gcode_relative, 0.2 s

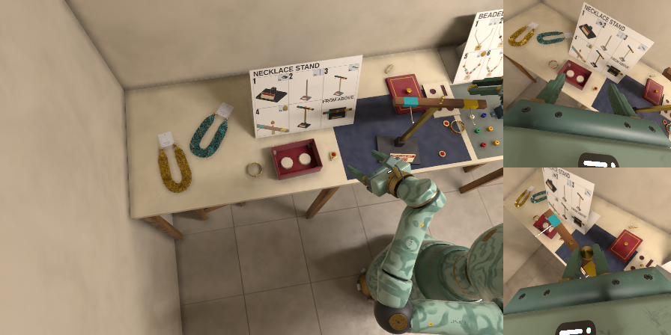R 527 -184 1233, 67 25 -70, 34 -94 -1, 23. L 577 238 1207, 78 -10 -62, -14 -99 0, 79. Base. Camera 521 698 2109, 26 -21 -94, -64 -77 0

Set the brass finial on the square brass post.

T1 G91 G1 X-9.2 Y27.0 Z-1.7 A0.0 B-0.1 C3.8 S0.0
